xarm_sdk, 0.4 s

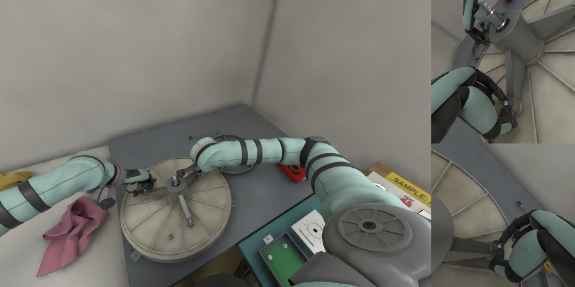R 475 -193 68, -1 0 -100, 98 -21 -1, 3, tips 15 28 89, 17 49 92, 6 37 54. L 477 -9 67, -1 1 -100, -28 96 1, 3, tips 14 -27 90, 15 -49 91, 5 -37 56. Base. Head -30 38. Camera 116 -44 562, 62 -39 -68, -49 -87 4
right.set_servo_cartesian([474.8, -193.3, 67.6, -179.3, -0.1, 78.1])
right.set_gripper_position(28)
right.move_thumb(14.8, 27.8, 89.4)
right.move_index(16.8, 49.1, 92.0)
right.move_middle(5.6, 37.1, 54.5)
left.set_servo_cartesian([476.9, -8.6, 66.8, 179.2, -0.2, -163.8])
left.set_gripper_position(34)
left.move_thumb(14.1, -26.7, 89.9)
left.move_index(15.3, -48.5, 91.5)
left.move_middle(5.5, -36.6, 56.1)
base.move(0.0, 0.0, 0.0)
head.move(-29.6, 38.1)

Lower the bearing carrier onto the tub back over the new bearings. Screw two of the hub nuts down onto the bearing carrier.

right.set_servo_cartesian([474.7, -192.2, 68.0, -180.3, 0.1, 58.6])
right.set_gripper_position(77)
right.move_thumb(13.9, 24.5, 90.0)
right.move_index(16.8, 52.8, 92.2)
right.move_middle(5.5, 37.1, 56.3)
left.set_servo_cartesian([478.1, -9.5, 67.4, 180.6, 0.0, -183.7])
left.set_gripper_position(86)
left.move_thumb(13.2, -22.9, 90.0)
left.move_index(15.2, -51.6, 91.3)
left.move_middle(5.5, -36.6, 57.5)
base.move(-0.1, 0.1, 0.0)
head.move(-29.7, 38.1)
